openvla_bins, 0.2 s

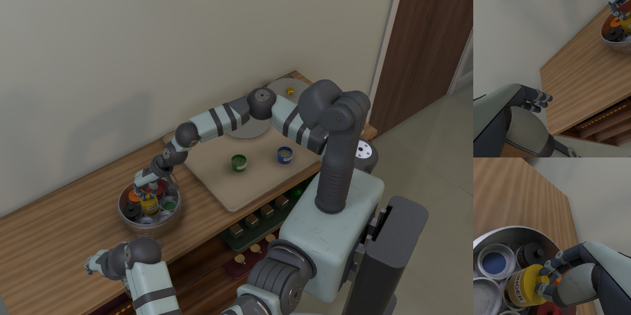R -267 116 1561, 0 68 73, -100 0 1, 7, tips 13 29 104, 20 49 105, 5 49 105, -8 36 47. L -286 274 1202, 0 68 73, 82 42 -40, 81, tips 13 10 103, 18 -89 104, 3 -89 105, -11 -90 102. Base. Camera 1310, 0 -68 -73

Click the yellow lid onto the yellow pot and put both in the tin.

128 135 135 128 128 128 0 128 128 128 128 128 128 128 128 128 128 128 128 128 128 128 128 128 128 255 128 128 128 128 128 128 128 128 128 128 128 128 128 128 128
